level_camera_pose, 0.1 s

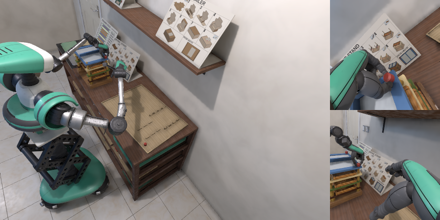R -262 799 1122, -43 77 48, 25 -41 88, 96, tips 15 -12 123, 21 106 124, 4 106 125, -13 107 122, -28 104 102. L -417 915 1458, 2 100 5, -80 4 -60, 5, tips 15 -32 124, 16 -61 125, 6 -45 63, -10 -43 56, -22 -42 51. Base. Camera 1191, 9 72 69, 99 -12 0
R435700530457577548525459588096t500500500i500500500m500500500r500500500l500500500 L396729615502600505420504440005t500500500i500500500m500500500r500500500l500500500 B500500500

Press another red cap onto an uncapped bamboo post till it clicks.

L396728614502600505420505440000t500490497i501510497
